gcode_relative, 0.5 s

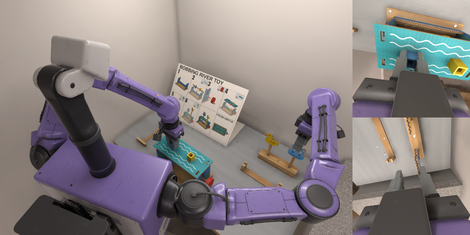R 483 -537 202, -7 4 -100, 89 -45 -8, 36. L 359 -55 162, 0 0 -100, -37 -93 0, 22. Base. Camera -171 -330 898, 65 30 -70, 36 -93 -7

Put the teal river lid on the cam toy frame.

T1 G91 G1 X2.7 Y-2.2 Z-0.6 A-0.4 B-1.0 C1.5 S36.4
T2 G91 G1 X0.5 Y0.1 Z-0.2 A0.0 B0.0 C0.0 S0.3
